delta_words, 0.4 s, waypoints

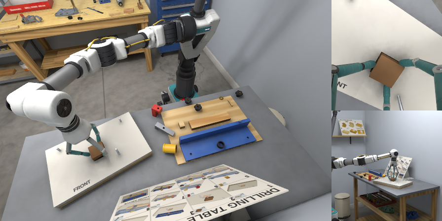R -289 590 258, 1 100 4, 85 -3 53, 58, tips 0 -33 199, 32 18 199, -32 18 199. Base. Camera 654, -2 79 61, 100 2 0

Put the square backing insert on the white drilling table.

R left 2 down 8 near 2 tipaway 1 close 15t500502500i484496497m516496497
